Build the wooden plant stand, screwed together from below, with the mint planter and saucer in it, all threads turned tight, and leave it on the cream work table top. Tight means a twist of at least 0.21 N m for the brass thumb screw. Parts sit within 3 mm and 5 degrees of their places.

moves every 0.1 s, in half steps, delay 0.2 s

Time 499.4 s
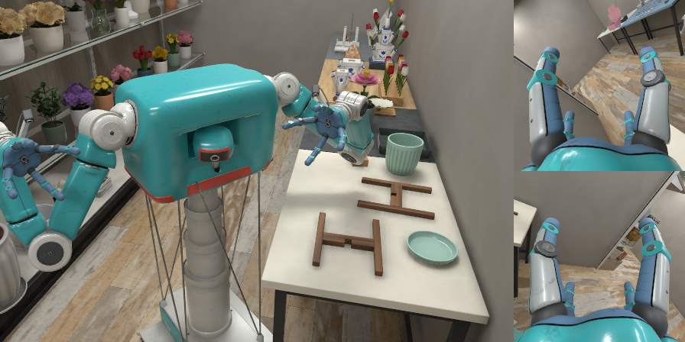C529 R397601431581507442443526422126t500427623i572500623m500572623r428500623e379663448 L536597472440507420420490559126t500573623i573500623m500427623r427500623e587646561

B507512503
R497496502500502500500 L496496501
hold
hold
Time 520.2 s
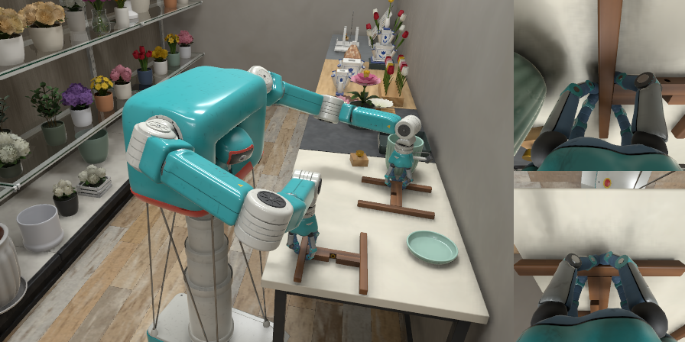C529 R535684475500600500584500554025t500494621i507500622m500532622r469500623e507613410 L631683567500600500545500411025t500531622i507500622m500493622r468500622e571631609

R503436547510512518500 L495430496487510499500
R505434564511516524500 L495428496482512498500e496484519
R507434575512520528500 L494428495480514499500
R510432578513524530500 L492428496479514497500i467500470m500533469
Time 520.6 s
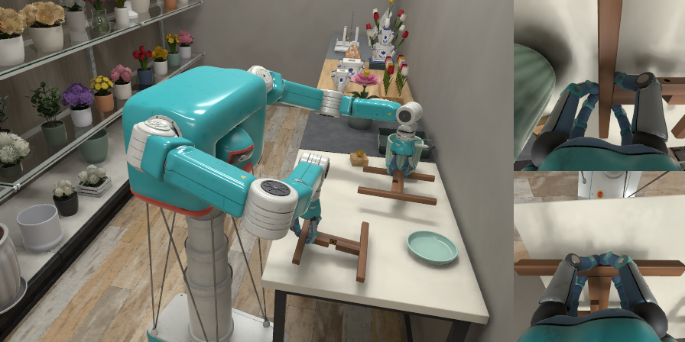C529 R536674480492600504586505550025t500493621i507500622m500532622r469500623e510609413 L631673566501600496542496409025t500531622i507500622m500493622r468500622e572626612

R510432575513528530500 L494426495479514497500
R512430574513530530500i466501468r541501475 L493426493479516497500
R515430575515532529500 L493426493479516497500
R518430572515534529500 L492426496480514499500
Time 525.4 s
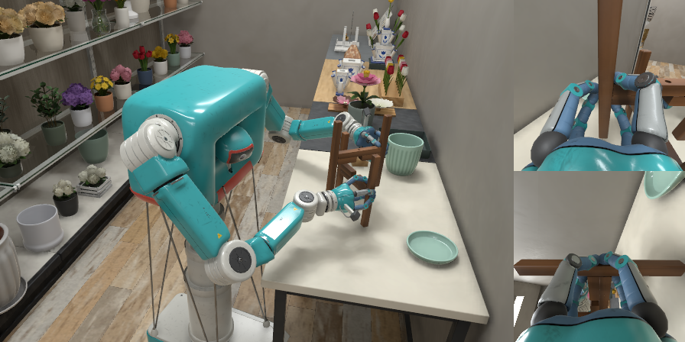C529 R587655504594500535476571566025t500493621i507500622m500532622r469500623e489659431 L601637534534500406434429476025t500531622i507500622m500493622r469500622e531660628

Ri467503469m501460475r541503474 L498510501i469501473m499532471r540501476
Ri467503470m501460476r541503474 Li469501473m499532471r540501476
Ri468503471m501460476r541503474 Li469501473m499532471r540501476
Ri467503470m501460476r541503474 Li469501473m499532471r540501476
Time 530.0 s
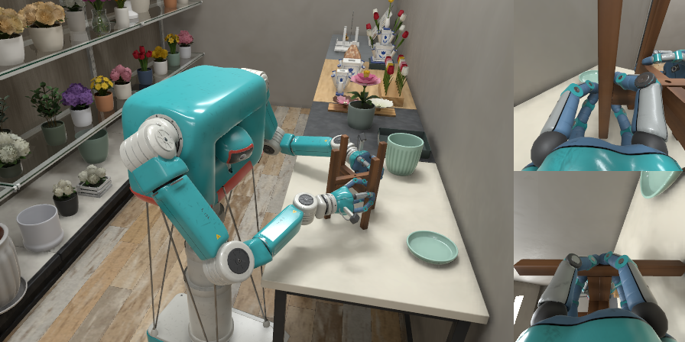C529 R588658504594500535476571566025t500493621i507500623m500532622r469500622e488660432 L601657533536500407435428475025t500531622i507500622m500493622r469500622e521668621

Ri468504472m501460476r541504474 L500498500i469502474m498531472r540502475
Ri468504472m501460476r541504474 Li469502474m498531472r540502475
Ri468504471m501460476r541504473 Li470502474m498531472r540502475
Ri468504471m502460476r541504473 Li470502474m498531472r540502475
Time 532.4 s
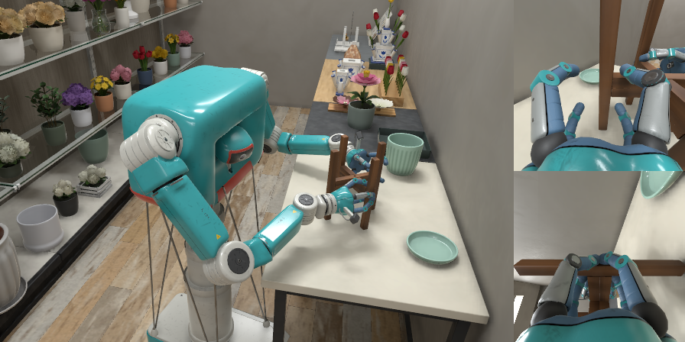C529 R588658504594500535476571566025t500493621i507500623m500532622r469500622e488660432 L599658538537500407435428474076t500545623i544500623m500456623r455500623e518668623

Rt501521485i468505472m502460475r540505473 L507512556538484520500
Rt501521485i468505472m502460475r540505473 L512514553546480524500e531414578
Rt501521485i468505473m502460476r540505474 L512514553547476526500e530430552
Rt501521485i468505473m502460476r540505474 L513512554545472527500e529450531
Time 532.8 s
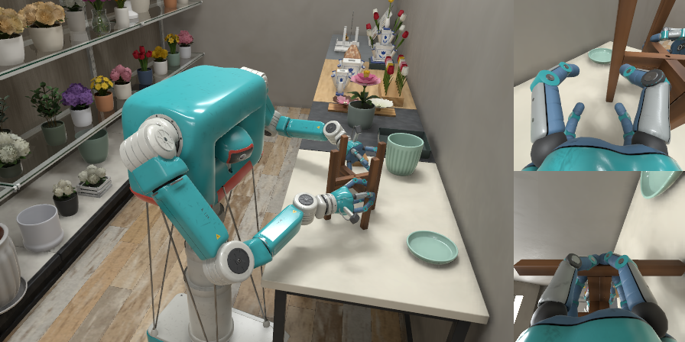C529 R588658504594500535476571566025t500493621i507500623m500532622r469500622e488660432 L600661551543526413447430453076t500545623i544500623m500456623r455500623e518657638

Rt501521485i468505472m502460476r540505474 L512512557546470529500e532464515
Rt501521485i468505472m502460476r540505474 L511510558544468528500e536468507
Rt501521485i468505472m502460476r540505474 L506508559544464528500
Rt501521485i468505472m502460476r540505474 L503506561542462530500
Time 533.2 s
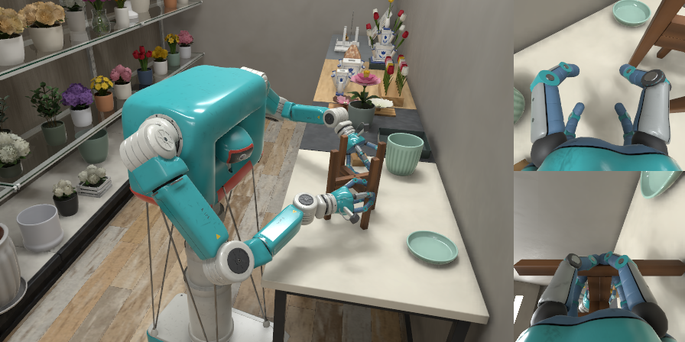C529 R588657504594500535476571566025t500493621i507500623m500532622r469500622e488660432 L602665563549562439473444422076t500545623i544500623m500456623r455500623e524645646

Rt501521485i468505472m502460476r540505474 L502502564537460530500
Rt501521485i468505472m502460476r540505474 L501502569534460532500
Rt501521485i468505472m502460476r540505474 L500500575531458535500
Rt501520485i468505472m502460476r540505474 L503496583525456536500
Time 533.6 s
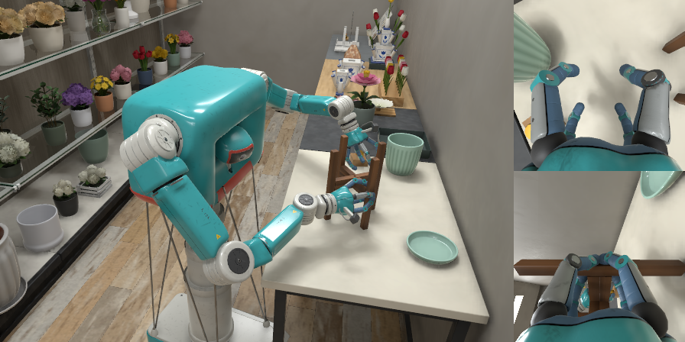C529 R588658504594500535476571566025t500493621i507500623m500532622r469500622e488660432 L603668577545586474508467406076t500545623i544500623m500456623r455500623e533637647

Rt501520485i468505472m502460476r540505474 L506494590516456538500
Rt501520485i468505472m502460476r540505474 L511494594507456539500
Rt501520485i468505472m502460475r540505473 L516494595501458538500e515482497
Rt501520485i468505472m502460475r540505473 L516496581498468533500e514478500
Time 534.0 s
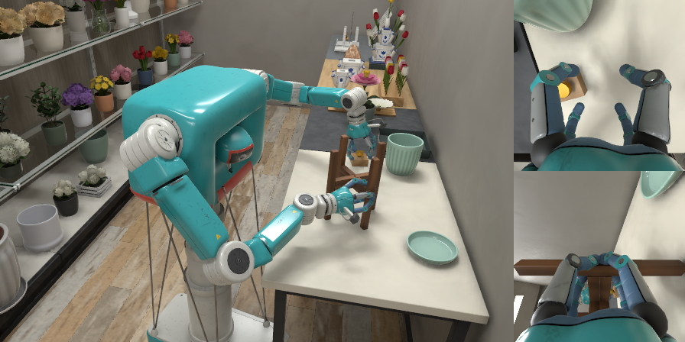C529 R588658504594500535476571566025t500493621i507500623m500532622r469500622e488660432 L604668596523597499544489411076t500545623i544500623m500456623r455500623e540629647

Rt501520485i468505472m502460476r540505474 L512500557496478522500e512470504
Rt501520485i469505473m502460476r540505474 L508502533498486511500e507478503
Ri468505473m502460476r540505474 L503502512e504492499
Rt501520485i468505472m502460476r540505474 L499502503501500502500
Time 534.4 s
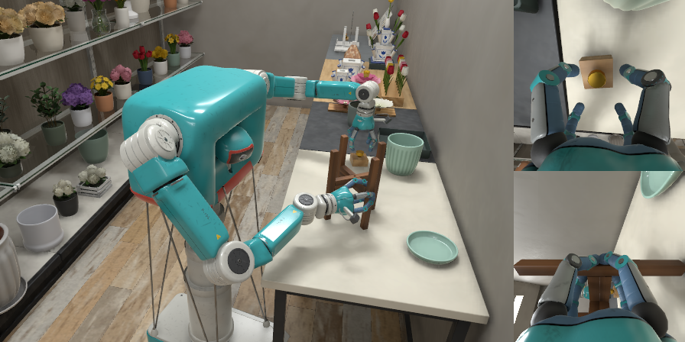C529 R588658504594500535476571566025t500493621i507500623m500532622r469500622e488660432 L607668612501600500564499423076t500545623i544500623m500456623r455500623e543623647

Rt501520485i468505472m502460475r540505473
Ri468505473m502460476r540505474 L500498500500500500500
Ri468505473m502460476r540505474
Ri468505473m502460476r540505474
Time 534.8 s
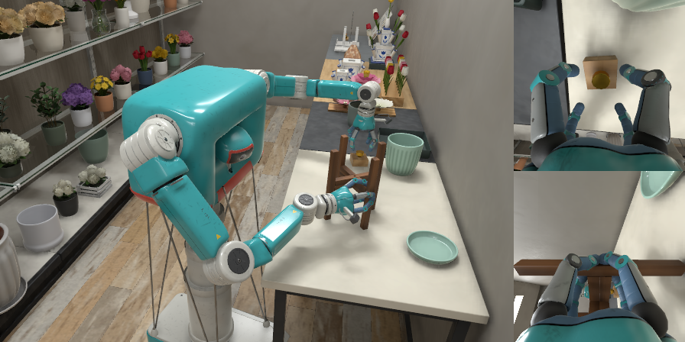C529 R588658504594500535476571566025t500493621i507500623m500532622r469500622e488660432 L607669612500600501565501424076t500545623i544500623m500456623r455500623e544622647

Rt501520485i468505472m502460475r540505473
Rt501520485i468505472m502460475r540505473 Lt500498500i497500500m500503500r503500500
Rt501520486i468505473m502460476r540505474 L497498499t500489500i489500500m500511500r511500500
Rt501520486i468505473m502460476r540505474 L497502499t500488500i488500500m500512500r512500500
Rt501520486i468505473m502460476r540505474 L498504497499500498500t500492500i492500500m500508500r508500500
Rt501520485i468505472m502460475r540505473 L498506497t500493498i489500498m500511498r511500498
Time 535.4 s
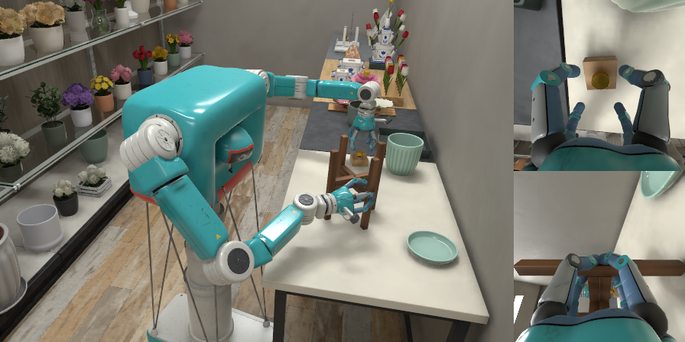C529 R588658504594500535476571566025t500493621i507500623m500532622r469500622e488660432 L607669612500600500565501424069t500542623i541500623m500459623r458500623e544622647

Rt501520485i468505472m502460475r540505473 L499508498t500498500i498500500m500501500r501500500
Rt501520486i468505473m502460476r540505474 L499508498t500495499i493500499m500507499r507500499
Rt501520486i468505473m502460476r540505474 L500508500t500486496i481500494m500519494r519500494
Rt501520486i468505473m502460476r540505474 L500508500t500499500i498500500m500502500r502500500
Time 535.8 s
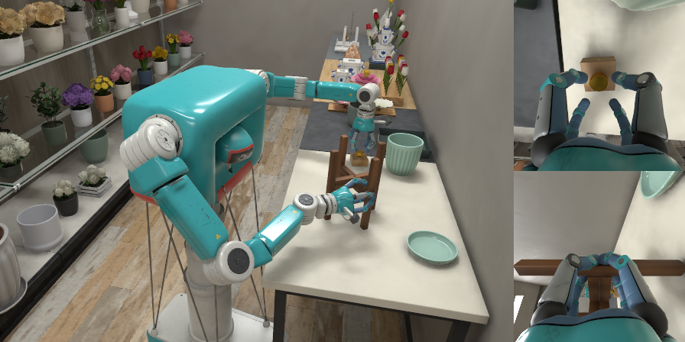C529 R588658504594500535476571566025t500493621i507500623m500532622r469500622e488660432 L607671612500600500565500424048t500531622i530500622m500470622r469500622e543623647

Rt501520486i468505473m502460476r540505474 L498510501t500504502i506500502m500494502r494500502
Rt501520486i468505473m502460476r540505474 L497508499r490500503
Rt501520485i468505472m502460475r540505474 L497508499
Rt501520485i468505472m502460475r540505474 L498508501
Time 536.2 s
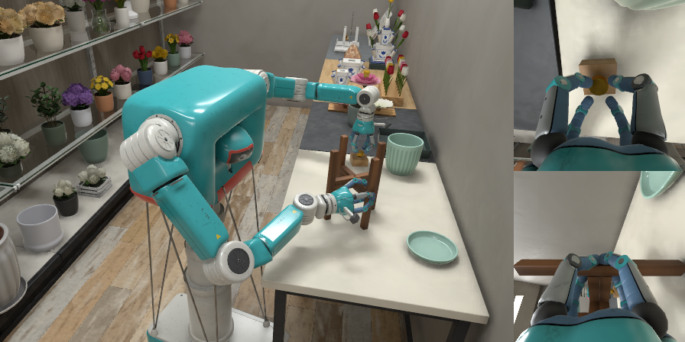C529 R588658504594500535476571566025t500493621i507500623m500532622r469500622e488660432 L607673611500600500565500424039t500527622i524500622m500475622r475500622e543624647

Rt501520486i468505473m502460476r540505474 L498508501
Rt501520486i468505473m502460476r540505474 L498504501
Rt501520486i468505473m502460476r540505474 L500500500
Rt501520486i468505473m502460476r540505474 L500498500
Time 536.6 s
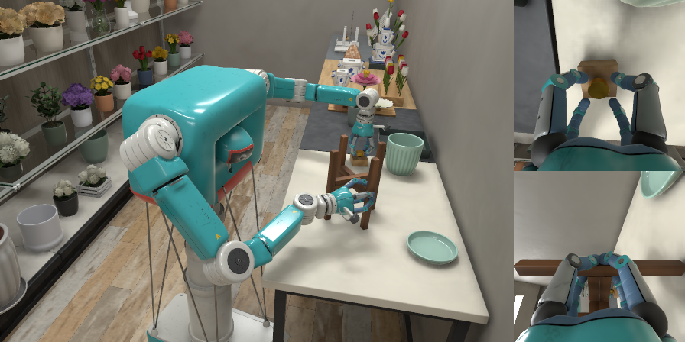C529 R588658504594500535476571566025t500493621i507500623m500532622r469500622e488660432 L607676611500600500565500424047t500530623i530500623m500470623r470500623e543625647

Rt501520486i468505473m502460476r540505474
Rt501520485i468505472m502460475r540505474
Rt501520486i468505473m502460476r540505474 Lt500497500i497500500m500503500r502500500
Rt501520485i469505473m502460475r540505474 Lt500494500i495500500m500505500r504500500
Rt501520486i468505473m502460476r540505474 Li495500500m500505500r504500500
Rt501520486i468505473m503460476r540505474 Lt500494500i495500500m500505500r504500500
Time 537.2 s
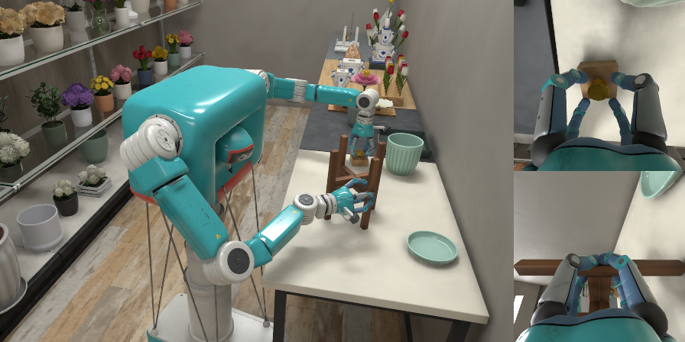C529 R588658504594500535476571566025t500493621i507500623m500532622r469500622e488660432 L607676611500600500565500424046t500530623i530500623m500470623r470500623e543626647

Rt501520486i468505473m503460476r540505474 Lt500494500i495500500m500505500r504500500
Rt501520486i468505473m503460476r540505474 Lt500494500i495500500m500505500r504500500
Rt501520486i468505473m503460476r540505474 Lt500494500i495500500m500505500r504500500
Rt501520485i468505473m503460475r540506474 Lt500499500i497500500m500505500r504500501
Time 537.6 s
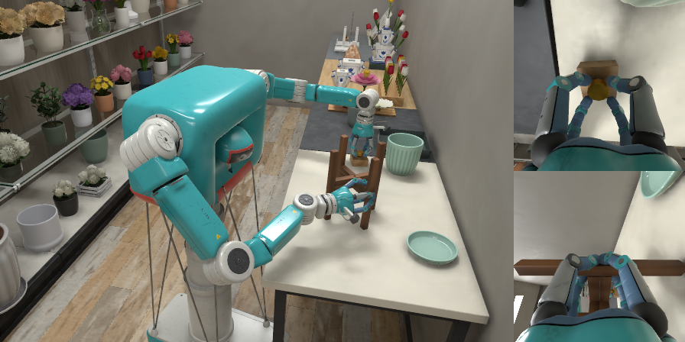C529 R588658504594500535476571566025t500493621i507500623m500532622r469500622e488660432 L607676611500600500565500424032t500522623i524500623m500476623r475500623e543626647

Rt501520486i468505473m503460475r540506474 Lt500500499i500500499m500501499r504500500
Rt501520485i469505473m503460475r540506474 Li500500499r505500500
Rt501520485i469506473m503460475r540506474 Lm500500499r506500499
Rt501520486i468505473m503460475r540506474 Lt500498499i497500499m500503499r502500499
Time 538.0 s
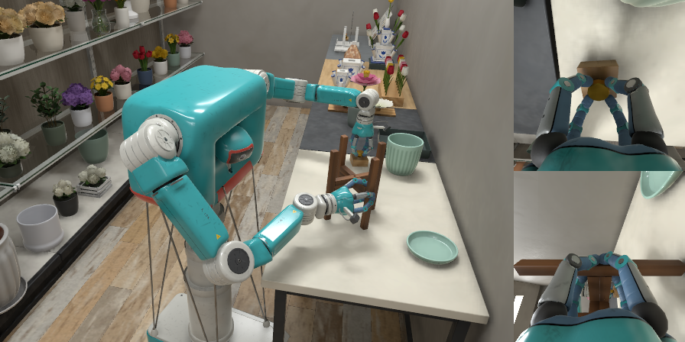C529 R588658504594500535476571566025t500493621i507500623m500532622r469500622e488660432 L607676611500600500565500424028t500520624i522500624m500478624r479500623e543626647

Rt501520486i468506473m503460475r540506474 Lt500492496i488500495m500512495r510500495
Rt501520486i469506473m503460475r540506474 Lt500487495i481500492m500518492r515500492
Rt501520485i469506473m503460475r540506474 Lt500488495r516500492
Rt501520485i468506473m503460475r540506474 Li483500492m500517492
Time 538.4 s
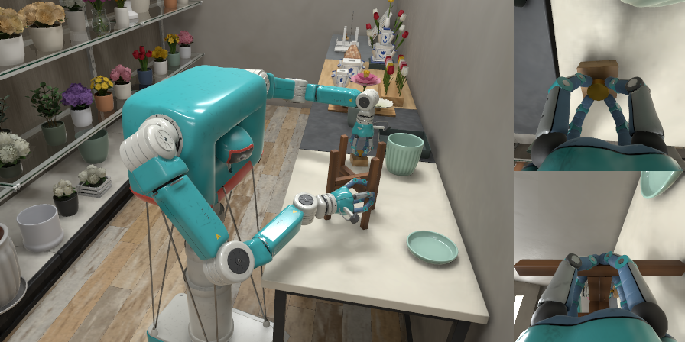C529 R588658504594500535476571566025t500493621i507500623m500532622r469500622e488660432 L607676611500600500565500424027t500519623i522500623m500479623r481500623e543626647

Rt501520486i468506473m503460475r540506474 L498494501t500488494i482500492r516500492
Rt501520486i469506473m503460475r540506474 L498490501i482500491m500518491
Rt501520485i469506473m503460475r540506474 L497478499500498500500r517500491
Rt501520486i469506473m503460475r540506474 L498462497i481500491m500519491
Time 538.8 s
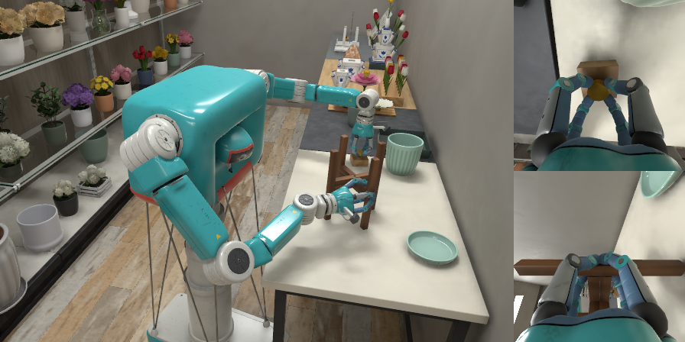C529 R588658504594500535476571566025t500493621i507500623m500532622r469500622e488660432 L607676611500600500565500424025t500518623i521500623m500480623r482500623e543626647

Rt501520486i469506473m503460475r540506474 L494446487499490496500t500487494r518500491
Rt501520486i469506473m503460475r540506474 L490438475499478491500t500486493i479500489m500521490r520500490
Rt501520486i468506473m503460475r540506474 L485434460497466485500t500485492i477500488m500522488r521500488
Rt501520486i468506473m503460475r540506474 L480432446495456482500e500474507
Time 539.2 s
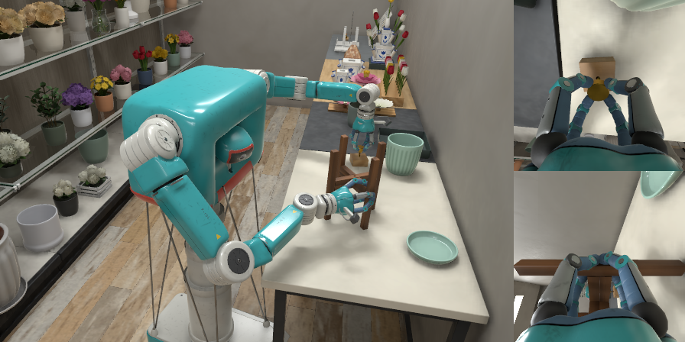C529 R588658504594500535476571566025t500493621i507500623m500532622r469500622e488660432 L607669610502600500567499426025t500518623i521500623m500480623r482500622e543623648

Rt501520486i469506474m503460475r540506474 L474430438492450481500e505472504
Rt501520486i469506474m503460475r540506474 L475430435490448482500e511462502
Rt501520485i469506473m503460475r540506474 L475432432485448486500e522464493
Rt501520486i468506473m503460475r540506474 L477432431483452490500e527454489
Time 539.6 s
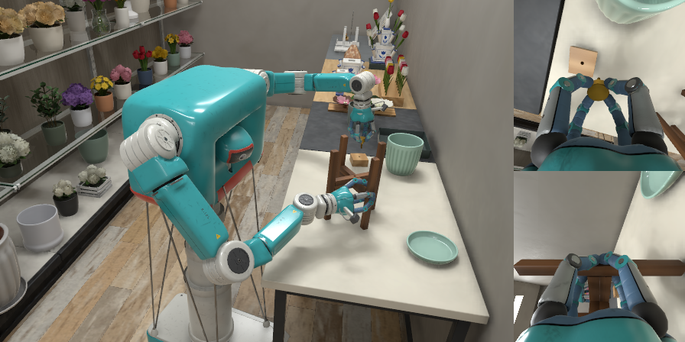C529 R588658504594500535476571566025t500493622i507500623m500532622r469500622e488660432 L603655600514599499586487450025t500518623i520500623m500480623r482500622e544617649

Rt501520486i469506474m503460475r540506474 L476434429482454495500e532462483
Rt501520486i469506474m503460475r540506474 L476436429482456498500e536464478
Rt501520486i469506473m503460475r540506474 L477440426481458501500e542466469
Rt501520486i469506474m503460475r540506474 L477442424480460506500e546466461
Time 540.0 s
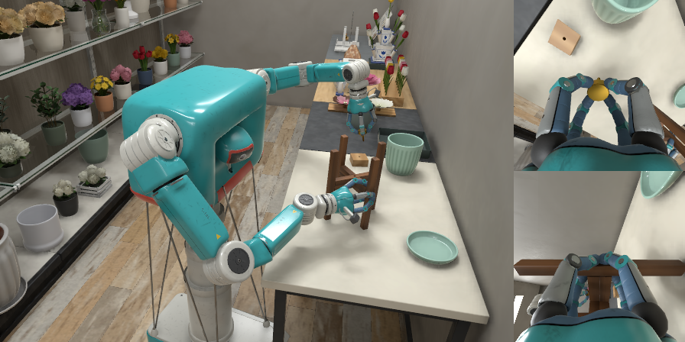C529 R588658504594500535476571566025t500493622i507500623m500532622r469500622e488660432 L599642587523597496595477480025t500518623i520500623m500480623r482500622e549609647

Rt501520486i468506473m503460475r540506474 L478446421481462511500e549464455
Rt501520486i469506473m503460475r540506474 L476454419482462512500e550472449
Rt501520486i469506473m503460475r540506474 L476458415486460515500e555472436
Rt501520486i469506474m503460475r540506474 L476464412490460517500e555470428
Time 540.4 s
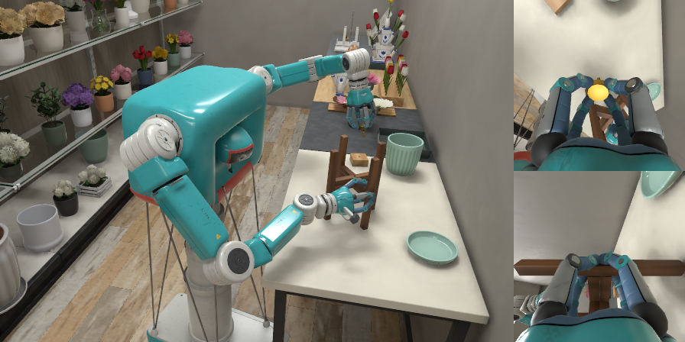C529 R588658504594500535476571566025t500493622i507500623m500532622r469500622e488660432 L594630570522597490597479513025t500518623i520500623m500480623r482500622e559601639

Rt501520486i469506474m503460475r540506474 L477470409494458519500e556468418
Rt501520486i469506473m503460475r540506474e501502502 L473480407499456520500e550462413
Rt501520486i469506474m503460475r540506474 L473490407506456520500e544458405
Rt501520486i469506473m503460475r540506474 L473494407510454518500e536454400
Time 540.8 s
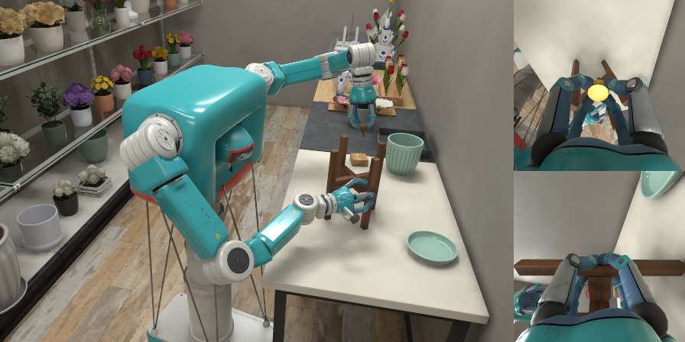C529 R588657504594500535476571566025t500493622i507500623m500532622r469500622e488660432 L588622549513598487589494545025t500518623i520500623m500480622r482500622e571595623

Rt501520486i468506473m503460475r539506474 L476504419512460514500m501522489r520500489e526462410
Rt501520486i469506473m503460475r539506474 L480516439511468509500e518486427
Rt501520486i469506474m503460475r539506474 L488532465506480505500m501522489e511510456
Rt501520486i469506474m503460475r539506474 L494544485m501522489e505520487
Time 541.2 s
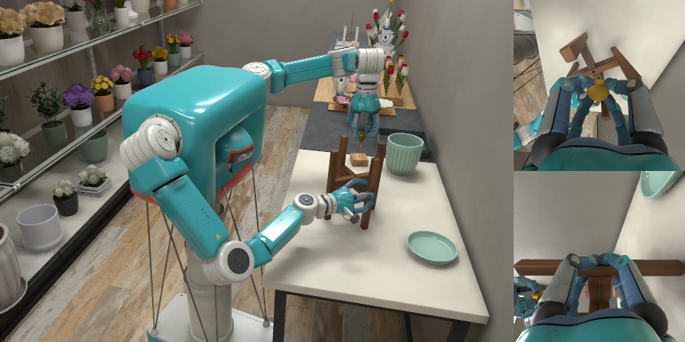C529 R588658504594500535476571566025t500493622i507500623m500532622r469500622e488660432 L583621532504600496573500569025t500518623i520500623m500480623r482500622e579586603

Rt501520486i469506474m503460475r539506474 L496548498500498500500m501522489
Rt501520486i469506474m503460475r539506475 L497546502m501522489
Rt501520486i469506474m503460475r539506475 L498542501m501522489
Rt501520486i469506474m503460475r539506475 L498536501m501522489
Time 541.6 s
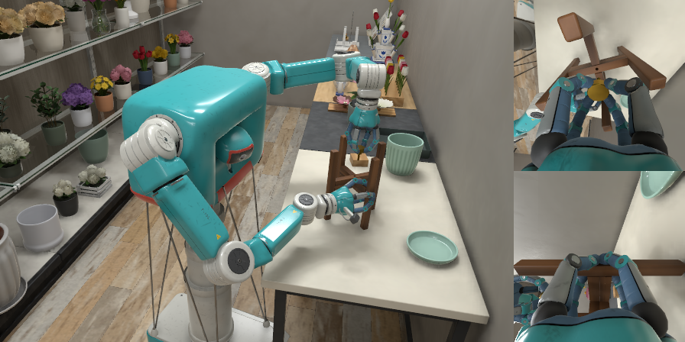C529 R588658504594500535476571566025t500493622i507500623m500532622r469500622e488660432 L581631525500600500564499577025t500518623i520500623m500480623r482500622e580589597

Rt501520486i469506474m503460475r539506475 L498522501m501522489
Rt501520486i469506474m503460475r539506475 Lm502522489
Rt501520486i469506474m503460475r539506475 L498498501m502522489
Rt501520486i469506474m503460475r539506475 Lm502522489
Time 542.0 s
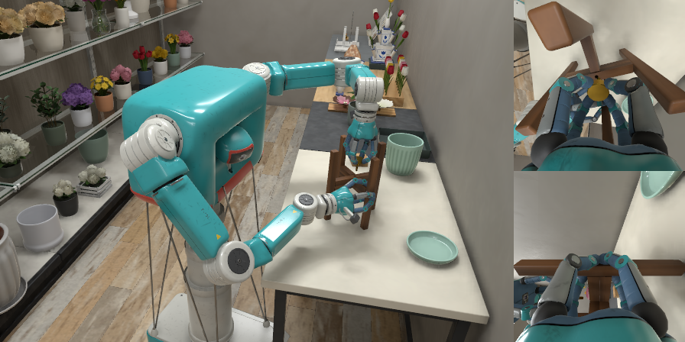C529 R588658504594500535476571566025t500493622i507500623m500532622r469500622e488660432 L581639525500600500564500577025t500518623i520500623m500480623r482500622e581593598

Rt501520486i469506474m503460475r539506475 Lm502522489
Rt501520486i469506474m503460475r539506475 Lm502522489
Rt501520486i469506474m503460475r539506475 Lm502522489
Rt501520486i469506474m503460475r539506475 Lm502522489
Rt501520486i469506474m503460475r539506475 Lm502522489
Rt501520486i469506474m503460475r539506475 L497498499m502522489
Rt501520486i469506474m503460475r539506475 L496500498m502522488
Rt501520486i469506474m503460475r539506475 L495504496m502522488
Rt501520486i469506474m503460475r539506475 L494504495m502522488
Rt501520486i469506474m503460475r539506475 L493506497m502522488r520499489
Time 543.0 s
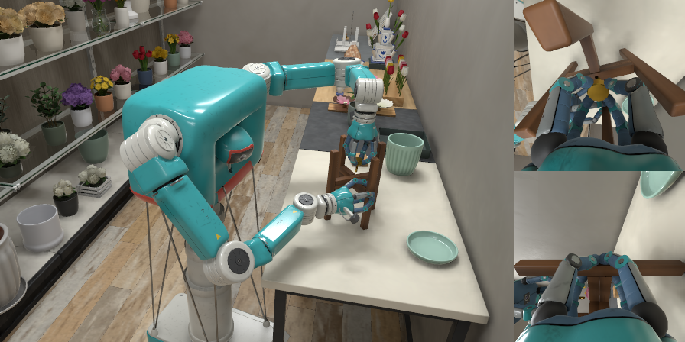C529 R588658504594500535476571566025t500493622i507500623m500532622r469500622e488660432 L581639525500600500564500577025t500518623i520500623m500480623r482500622e581593598

Rt501520486i469506474m503460475r539506475 L494506499m502522488r520499489
Rt501520486i469506474m503460475r539506475 L497508499m502522488r520499489
Rt501520486i469506474m503460475r539506475 L497508499m502522488r520499489
Rt501520486i469506474m503460475r539506475 L497508499i477499487m502522488r520499489
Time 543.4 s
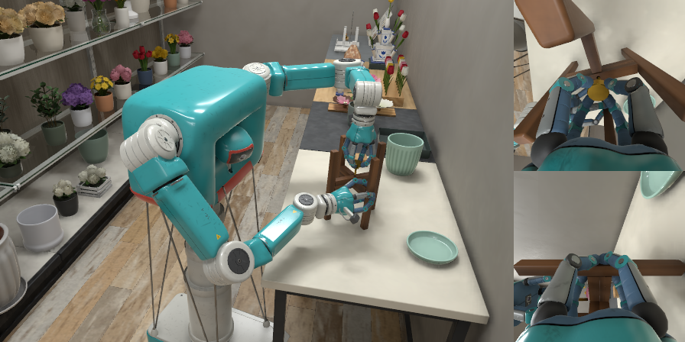C529 R588658504594500535476571566025t500493622i507500623m500532622r469500622e488660432 L580641524500600500564500577025t500518623i520500623m500480623r482500622e581594597

Rt501520486i469506474m503460475r539506475 L498508501i477499487m502522488r520499489
Rt501520486i469507474m503460475r539506475 L498508501i477499487m502522488r520499489
Rt501520486i469507474m503460475r539506475 L498506501i477499488m502522489r520499489
Rt501520486i469507474m503460475r539506475 L497506499i477499488m502522489r520499489
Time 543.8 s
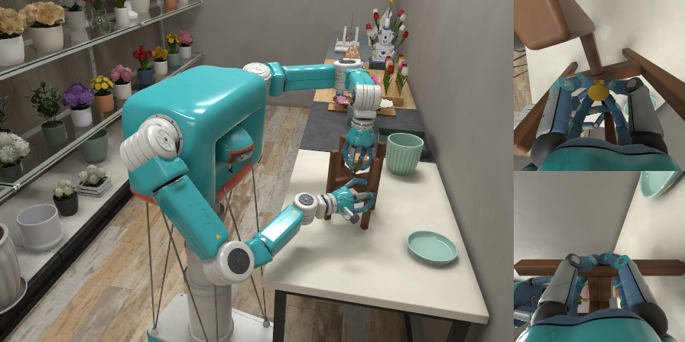C529 R588658504594500535476571566025t500493622i507500623m500532622r469500622e488660432 L580644524500600500564500577025t500518623i520500623m500480623r482500622e581596597

Rt501520486i469507474m503460475r539507475 L497508499m502522488r520499489
Rt501519486i469507474m504460475r539507475 L498510501m502522488r520499489
Rt501519486i469506474m504460475r539507475 L498508501m502522488r520499489
Rt501520486i469506474m504460475r539507475 L498506501i477499488m502522489r520499489
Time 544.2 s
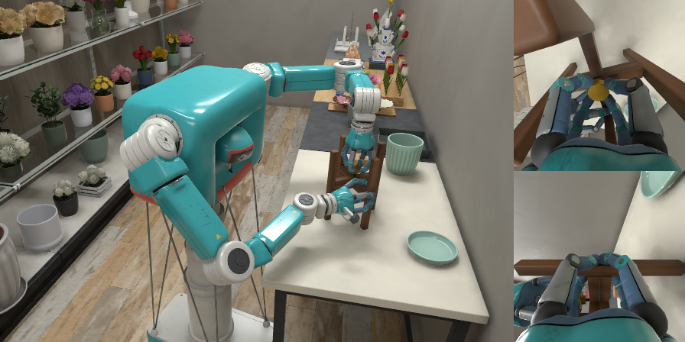C529 R588658504594500535476571566025t500493622i507500623m500532622r469500622e488660432 L580646524500600500564500577025t500518623i520500623m500480623r482500622e581597597

R498496501t501520486i469506474m504460475r539507475 L498496501i477499488m502522489r520499489
Rt501520486i468506473m504460475r539507475 Li477499488m502522489r520499489
Rt501520486i469506474m504460475r539507475 Li477499488m502522489r520499489
Rt501520486i470507475m504460475r539507475 Li477499487m502522488r520499489
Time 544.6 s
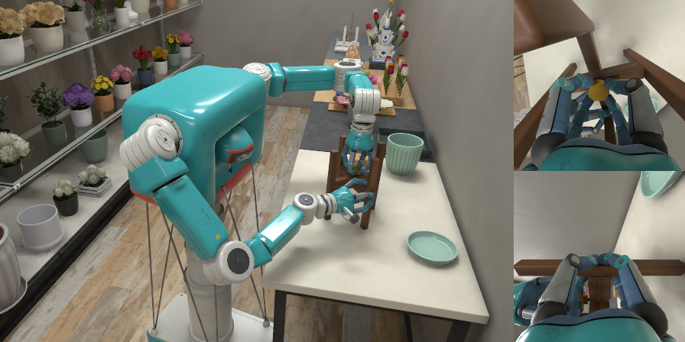C529 R588658504594500535476571566025t500493622i507500623m500532622r469500622e488660432 L580647524500600500564500577025t500518623i520500623m500480623r482500622e581597597

Rt501520486i469506475m504460475r539507475 Li477499487m503522488r520499489
Rt501520486i469506473m504460475r539507475 Li477499488m503522489r520499489
Rt501520486i468506473m504460475r539507475 L498496501500502500500i477499488m503522489r520499489
Rt501520486i469506474m504460475r539507475 L498498501500508500500i477499488m503522489r520499489
Rt501520486i469506474m504460475r539507475 L498498501500534500500i477499488m503522489r520499489
Rt501520486i469506474m504460475r539507475 L496496501500576500500m503522488r520499489
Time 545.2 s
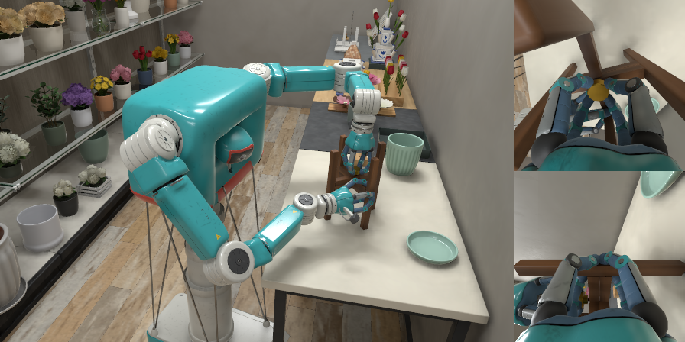C529 R588658504594500535476571566025t500493622i507500623m500532622r469500622e488660432 L580647524500600500565500576025t500518623i520500623m500480623r482500622e581597597

Rt501519486i469506474m504460475r539507475 L496496501500602500500i477499487m503522488r520499489
Rt501519486i469506474m504460475r539507475 L498498501500612500500i477499488m503522489r520499489
Rt501520486i469506474m504460475r539507475 L498498501500612500500i477499488m503522489r520499489
Rt501520486i469506474m504460475r539507475 L498496501500612500500i477499488m503522489r520499489
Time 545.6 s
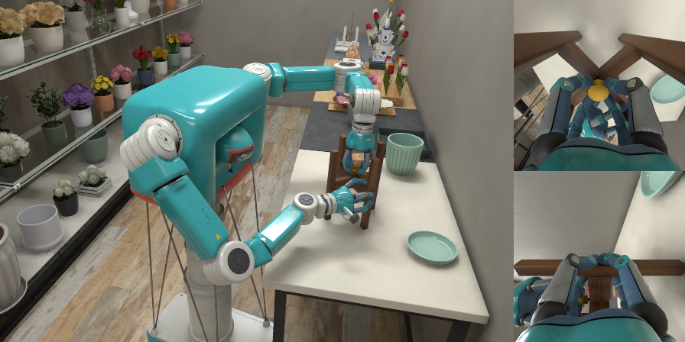C529 R587658504594500535476571566025t500493621i507500623m500532622r469500622e488660432 L580647524500600500596500529025t500518623i520500623m500480623r482500622e581598597

Rt501519486i469506474m504460475r539507475 L498496501500614500500i477499488m503522489r520499489
Rt501519486i469506474m504460475r539507475 L498496501500614500500i477499487m503522488r520499489
Rt501519486i469506475m504460475r539507475 L498496501500612500500i477499487m503522488r520499489
Rt501519486i470506475m504460475r539507475 L498496501500612500500i477499487m503522488r520499489
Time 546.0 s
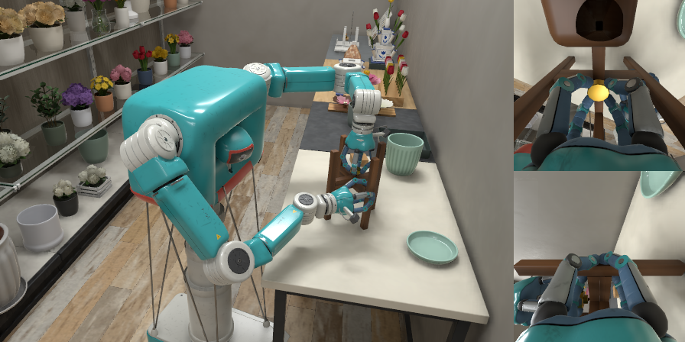C529 R588658504594500534476571566025t500493621i507500623m500532622r469500622e488660432 L580647524500600501585500448025t500518623i520500623m500480623r482500622e581598596

Rt502519486i470506475m504460475r539507475 L499496503498614501500i477499488m503522489r520499489
Rt502519486i469506475m504460475r539507475 L498496501498612501500i477499487m503522488r520499489
Rt502519486i469506475m504460475r539507475 L498496501500612500500i477499487m503522488r520499489
Rt502519486i470506475m504460475r539507475 L498496501499612498500i477499487m503522488r520499489
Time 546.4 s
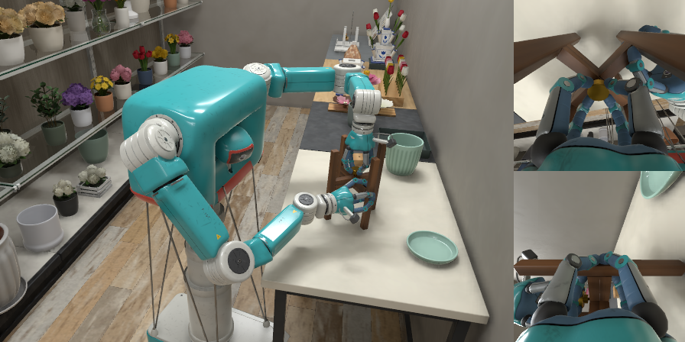C529 R588658504594500534476571566025t500493621i507500623m500532622r469500622e488660432 L580647524500600500519500402025t500518623i520500623m500480623r482500622e581599596

Rt502519486i470506475m504460475r539507475 L498496501498614501500i477499487m503522488r520499489
Rt502519486i469506474m504460475r539507475 L498496501500612500500i477499487m503522488r520499489e500494500
Rt502519486i469506474m504460475r539507475 L498496501500612500500i477499487m503522488r520499489
Rt502519486i469506474m504460475r539507475 L497496499500614500500i477499488m503522489r520499489
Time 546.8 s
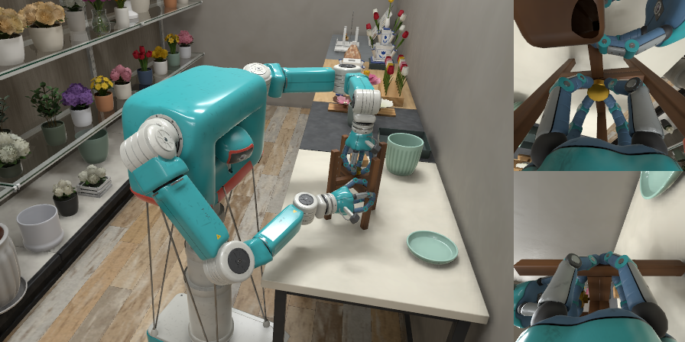C529 R588658504594500534476571566025t500493621i507500623m500532622r469500622e488660432 L580647524500600500449500414025t500518623i520500623m500480623r482500622e581599597

Rt502519486i469506474m504460475r539507475 L498496501500614500500i477499488m503522489r520499489
Rt502519486i469506474m504460475r539507475 L499496498500612500500i477499488m503522489r520499489
Rt502519486i469506474m504460475r539507475 L499496498500612500500i477499488m503522488r520499489
Rt502519486i469506474m504460475r539507475 L499498498500614500500i477499488m503522488r521499489
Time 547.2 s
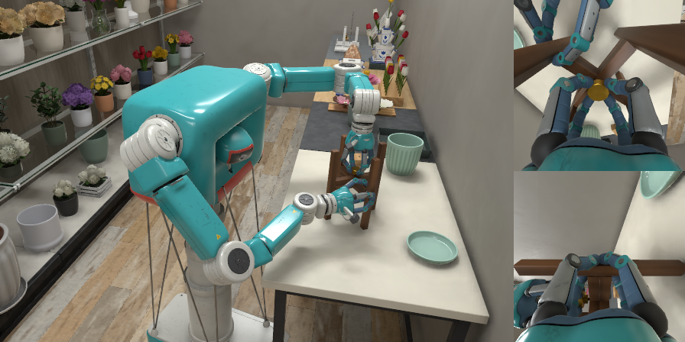C529 R588658504594500534476571566025t500493621i507500623m500532622r469500622e488660432 L580647524501600500400501490025t500518623i520500623m500480623r482500622e581598597

Rt502519486i469506473m504460475r538507475 L498498501500612500500i477499488m503522489r521499489
Rt502519486i469506475m504460475r538507476 L497496499501612502500i477499488m503522489r521499489
Rt502519486i470506475m504460475r538507476 L497496499501610502500i477499488m503522489r521499489
Rt502519486i469506474m504460475r538507476 L499496498498606501500i477499488m503522489r521499489
